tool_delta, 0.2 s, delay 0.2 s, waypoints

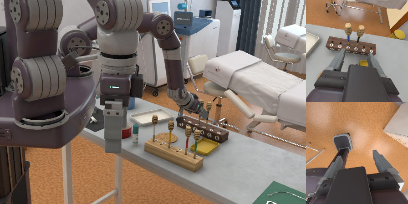R -52 301 601, 0 100 0, -2 0 -100, 94. L 233 607 1443, 51 64 58, 75 0 -66, 70. Base. Camera 740, 2 36 93, 100 -5 0

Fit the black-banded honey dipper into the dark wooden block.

done
